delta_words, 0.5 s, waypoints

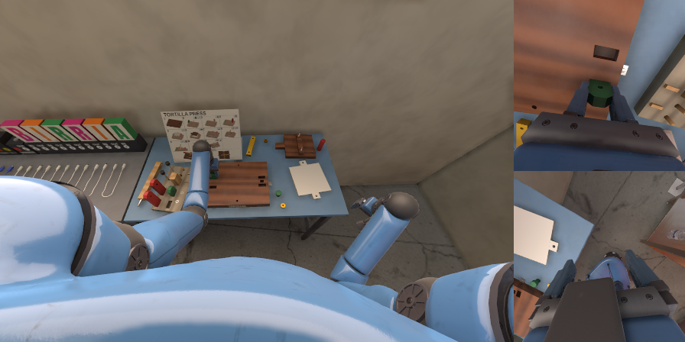R 431 669 219, 15 97 19, 66 5 -75, 94. L -243 804 490, 0 100 0, -100 0 -3, 39. Base. Camera 870, 0 84 54, 100 0 0

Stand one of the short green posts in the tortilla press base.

R left 1 down 1 away 2 tipaway 0 L down 1 tipnear 1 open 15 B500500500
